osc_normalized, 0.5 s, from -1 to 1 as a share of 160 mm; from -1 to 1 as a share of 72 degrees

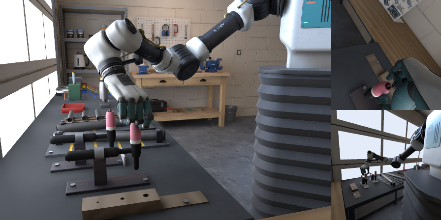R 474 -414 140, 1 1 -100, 37 93 1, 19, tips 17 23 107, 17 70 108, 7 44 74, -10 41 66, -21 39 59. Base. Camera 1029 -102 320, -90 -38 -20, -39 92 0

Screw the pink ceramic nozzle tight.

[-0.008, -0.002, 0.003, 0.000, 0.000, 0.000, 0.65, 0.003, 0.016, 0.000, 0.003, -0.016, 0.000, 0.000, 0.000, 0.000, 0.000, 0.000, 0.000, 0.000, 0.000, 0.000, 0.000, 0.000, 0.000]
